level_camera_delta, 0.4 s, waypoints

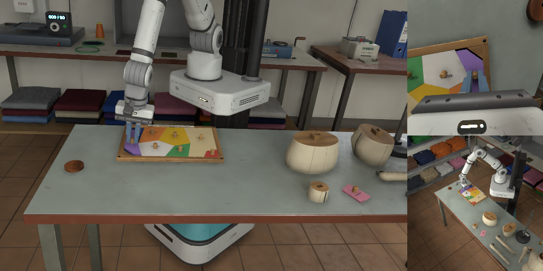R -190 513 959, -11 99 7, -99 -11 -2, 12. Base. Camera 1294, 3 45 89, 100 -7 0

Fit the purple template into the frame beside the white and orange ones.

R500506500495500493488 B500500500
